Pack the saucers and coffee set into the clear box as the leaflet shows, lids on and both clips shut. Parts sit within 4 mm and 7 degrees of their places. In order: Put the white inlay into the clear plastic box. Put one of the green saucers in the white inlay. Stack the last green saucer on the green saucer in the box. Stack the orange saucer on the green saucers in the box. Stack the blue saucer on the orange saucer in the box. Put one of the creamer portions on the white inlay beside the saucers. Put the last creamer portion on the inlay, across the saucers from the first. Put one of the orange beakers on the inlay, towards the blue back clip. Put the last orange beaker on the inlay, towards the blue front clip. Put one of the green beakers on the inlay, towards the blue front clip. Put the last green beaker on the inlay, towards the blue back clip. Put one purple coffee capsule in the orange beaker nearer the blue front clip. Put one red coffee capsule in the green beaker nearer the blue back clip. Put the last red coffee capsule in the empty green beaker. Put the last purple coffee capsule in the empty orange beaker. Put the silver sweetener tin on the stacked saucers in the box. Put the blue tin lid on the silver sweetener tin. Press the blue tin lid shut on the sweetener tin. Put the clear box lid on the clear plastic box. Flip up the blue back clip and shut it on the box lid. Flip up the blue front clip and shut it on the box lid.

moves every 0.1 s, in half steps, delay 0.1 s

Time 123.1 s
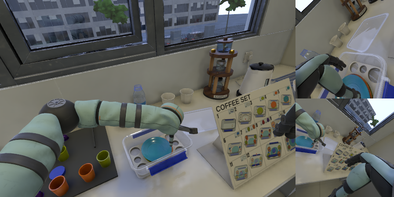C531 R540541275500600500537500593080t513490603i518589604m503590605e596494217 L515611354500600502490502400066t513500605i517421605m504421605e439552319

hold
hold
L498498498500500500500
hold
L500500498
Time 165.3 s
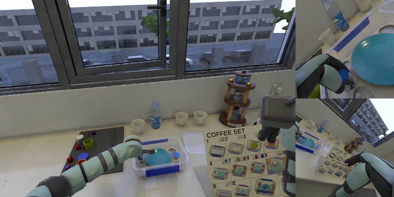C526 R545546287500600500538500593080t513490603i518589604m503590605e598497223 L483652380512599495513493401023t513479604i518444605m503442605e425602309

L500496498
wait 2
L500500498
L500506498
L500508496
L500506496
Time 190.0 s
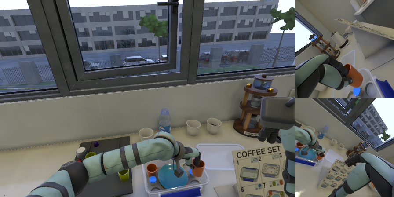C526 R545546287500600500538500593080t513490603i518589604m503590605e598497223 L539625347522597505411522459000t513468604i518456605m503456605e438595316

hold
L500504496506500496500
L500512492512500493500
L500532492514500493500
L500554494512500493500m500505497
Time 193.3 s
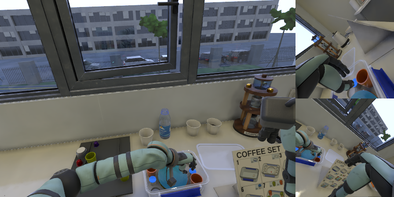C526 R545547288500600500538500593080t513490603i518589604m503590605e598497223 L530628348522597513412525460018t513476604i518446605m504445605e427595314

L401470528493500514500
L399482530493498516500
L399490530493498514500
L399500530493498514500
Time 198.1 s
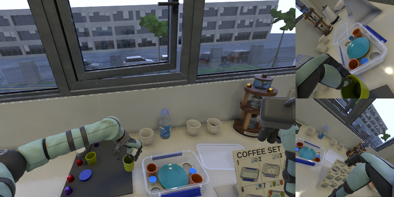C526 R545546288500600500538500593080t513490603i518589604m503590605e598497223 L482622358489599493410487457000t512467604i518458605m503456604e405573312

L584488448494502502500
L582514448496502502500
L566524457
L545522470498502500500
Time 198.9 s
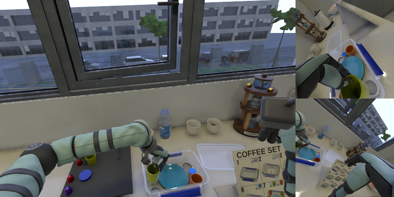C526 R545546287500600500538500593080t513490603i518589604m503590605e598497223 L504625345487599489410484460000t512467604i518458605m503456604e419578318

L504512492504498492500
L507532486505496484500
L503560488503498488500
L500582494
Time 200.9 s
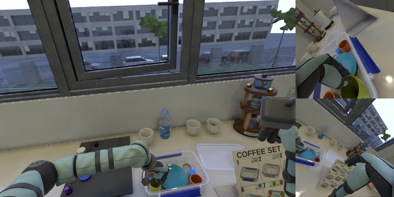C526 R545546288500600500538500593080t513490603i518589604m503590605e598497223 L506643343495600492409492459000t512467604i517458605m504456605e418590313

hold
L498498496508500496500
L496500492514502491500
L494506492514504491500
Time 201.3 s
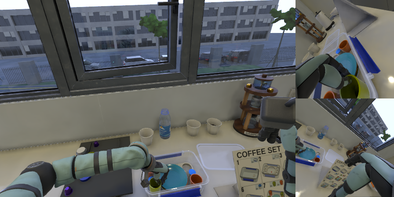C526 R545546288500600500538500593080t513490603i518589604m503590605e598497223 L505643343498600497409497459000t512467604i517458605m504456605e415591312

L496512494510502494500
L498520496
L500524498502500498500
L500516498
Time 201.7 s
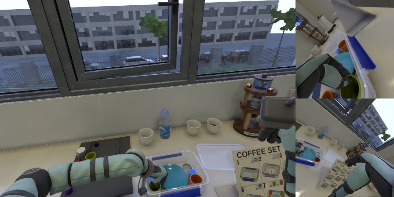C526 R545546288500600500538500593080t513490603i518589604m503590605e598497223 L505648343501600502409502460000t512467604i517458605m504456605e414595309

hold
Lt504489496
hold
Lt503492497i500507497m500503498
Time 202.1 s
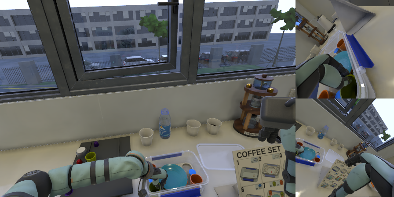C526 R545546288500600500538500593080t513490603i518589604m503590605e598497223 L505649343501600502409502460000t513467604i517458605m504456605e414595309

Lt500497499i500502499m500501499
Lt499500500i500499500m500499500
Lt499501500m500498501
L500498498t500502500i500498500m500497500
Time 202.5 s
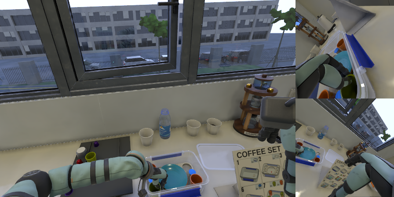C526 R545546288500600500538500593080t513490603i518589604m503590605e598497223 L505649343501600502409502460000t512468604i518456606m504455605e414595309

Lt500502500i500498500m500497500
Lt500506500i499493500m500493500
Lt500507500i500490500m500492500
Lt501505500
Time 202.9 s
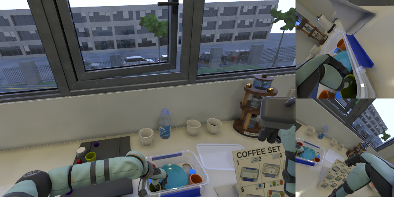C526 R545546288500600500538500593080t513490603i518589604m503590605e598497223 L505649343501600502409502460011t512473604i517450605m504448605e414595309

hold
L500492498
L500470498
L498444500
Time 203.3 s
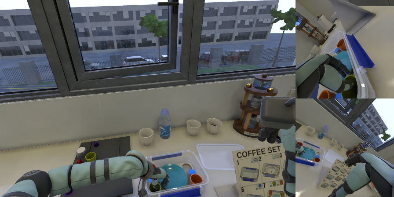C526 R545546288500600500538500593080t513490603i518589604m503590605e598497223 L505647343501600502409502460018t513476604i518445605m504445605e414594310

L480428507500498500500
L459424516500496500500
L435440529500494498500
L416462538500492498500
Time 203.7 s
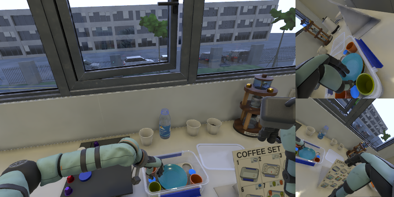C526 R545547288500600500538500593080t513490603i518589604m503590605e598497223 L496632347502600502410503457018t513476604i518445605m504445605e405583310

L408472540500492498500
L406472540502492498500
L406474542502492498500
L408478542500492498500
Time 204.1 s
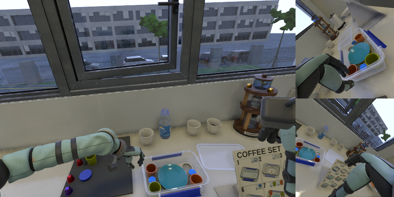C526 R545546288500600500538500593080t513490603i518589604m503590605e598497223 L475627355504600503413505452018t513476604i518445605m504445605e393573303

L408486542500490498500
L406492542502490500500
L404502540502490500500
L406510540502492498500
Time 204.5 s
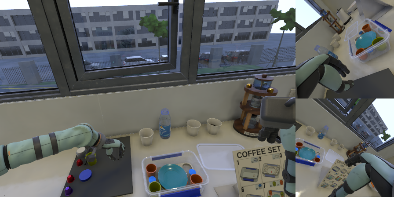C526 R545546288500600500538500593080t513490603i518589604m503590605e598497223 L454626364505600504417506445018t513476604i518445605m504445605e386568296

L408516542502492498500
L410522540500490500500
L410528538500490500500
L412530538502492500500
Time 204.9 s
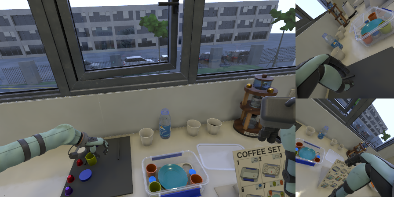C526 R545546288500600500538500593080t513490603i518589604m503590605e599497223 L433631373506600504421508440018t513476604i518445605m504445605e384571293

L412530540502492500500
L414528538502492500500
L429524529502492500500
L451516520502494500500
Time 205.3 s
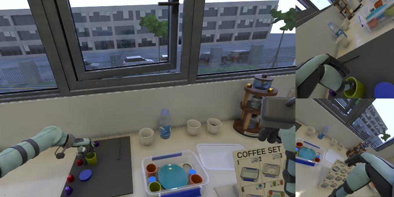C526 R545546288500600500538500593080t513490603i518589604m503590605e599497223 L414638380508600506424510435018t513476604i518445605m504445605e387579294

L476506511
hold
hold
hold
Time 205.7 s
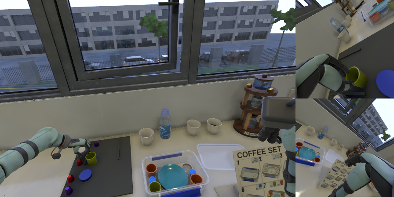C526 R545546288500600500538500593080t513490603i518589604m503590605e599497223 L411639382508600506425510435018t513476604i518445605m504445605e388581295

hold
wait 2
L502494496
hold
hold
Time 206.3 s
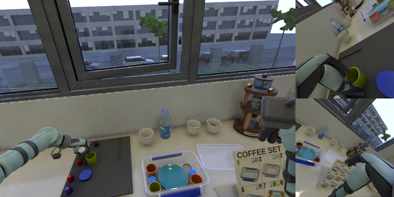C526 R545546288500600500538500593080t513490603i518589604m503590605e599497223 L411639382507600506425510435018t513476604i518445605m504445605e388581295

hold
L500512496t500502501i500498500m500498501
L500526496
L500526496m500498500
L500522496t500501500
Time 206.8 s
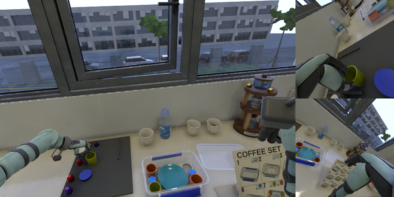C526 R545546288500600500538500593080t513490603i518589604m503590605e599497223 L411643382507600506425510435021t513477605i518444605m504444606e389584295

L500520496
L500516498
L502506498
hold
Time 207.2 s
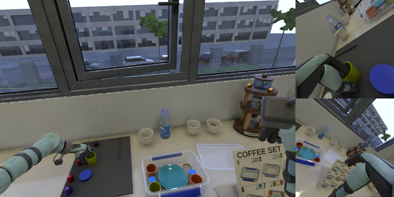C526 R545546288500600500538500593080t513490603i518589604m503590605e599497223 L411648382508600506425510435022t513478605i518443606m504443605e390586296

hold
Lt500497500i500503500m500503500
Lt500494500i500506500m500505500
hold
Lt500495500i500506500m500505500
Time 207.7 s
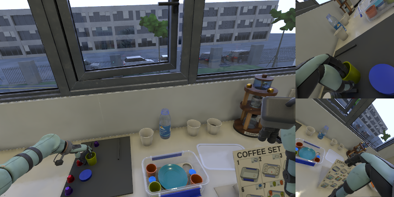C526 R545546288500600500538500593080t513490603i518589604m503590605e599497223 L411648382507600506425510435015t513475605i518447606m504446605e390586296

Lt500495500i500506500m500505500
Lt500495500i500506500m500505500
Lt500495500i500507500m500505500
Lt500495500m500505500
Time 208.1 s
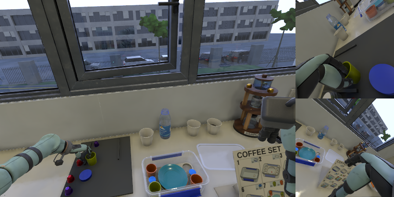C526 R545546288500600500538500593080t513490603i518589604m503590605e599497223 L411648382507600506425510435004t513469605i518454606m504452605e390586296

L502492498t500499500i500502499m500505500
L504470496t500495498i500504498m500501499
L514444495t501489496i499507497m500501498
L546438492500504498500t501484493i499510496m500503497e486462501
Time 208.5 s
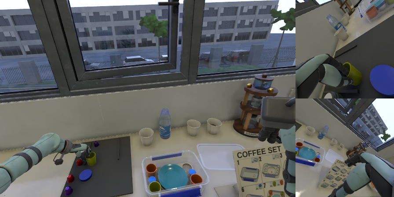C526 R545546288500600500538500593080t513490603i518589604m503590605e599497223 L411644381507600506425510435001t513469605i518456606m504454606e388583294

L579442486500510496500t501485494e494468506
L597452484500514496500i499510496m500505498e505480512
L603460483500516496500t502487495e513488517
L603460485502516496500
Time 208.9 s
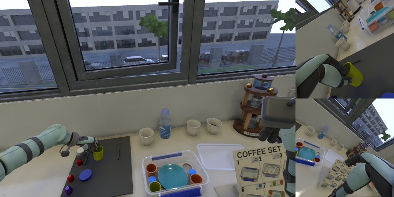C526 R545546288500600500538500593080t513490603i518589604m503590605e599497223 L429633380509599506420511441000t513467604i518456606m504453605e388577297

L603462485502514496500
L603462483500514494500
L603462483500514494500
L605466483500514496500
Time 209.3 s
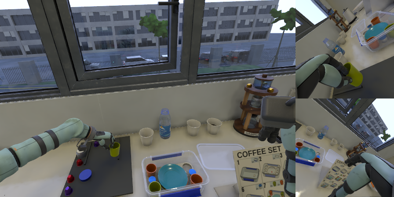C526 R545546288500600500538500593080t513490603i518589604m503590605e598497223 L452625378513599505415514450000t513467604i518456606m504454605e393576302

L605472483500514496500
L605480483500514496500
L607484485502514496500
L607490483502514496500
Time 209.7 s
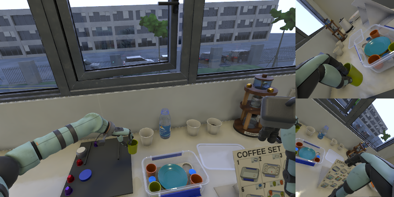C526 R545546288500600500538500593080t513490603i518589604m503590605e598497223 L475621376516599504410516459000t513467604i518456606m504454605e404579310

L607496483500514496500e569514531
L609502483500514496500e577514531
L607504483502514496500
L607506483502514496500
